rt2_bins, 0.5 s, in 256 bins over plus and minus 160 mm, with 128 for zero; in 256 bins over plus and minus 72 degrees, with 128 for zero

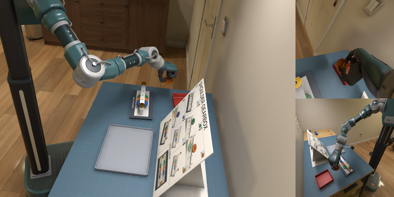R 602 -222 119, 18 1 -98, 96 23 18, 6, tips 18 32 106, 19 61 108, 7 45 63, -10 42 56, -22 42 51. Base. Camera 85 -1275 801, 30 77 -57, 94 -32 7

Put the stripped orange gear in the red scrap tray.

0 183 87 98 127 144 148 255 128 128 128 128 128 128 128 128 128 128 128 128 128 128 128 128 128 128
